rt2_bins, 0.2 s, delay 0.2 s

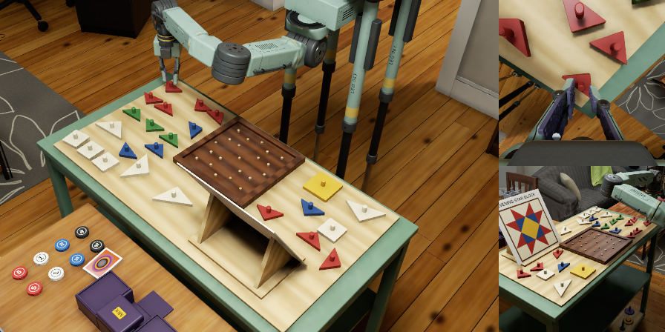R 501 -346 884, 0 0 -100, 62 -79 0, 24. Base. Camera 1541 945 2038, -54 -48 -69, -68 73 3

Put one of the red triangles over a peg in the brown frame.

0 128 128 125 128 128 128 203 128 128 128
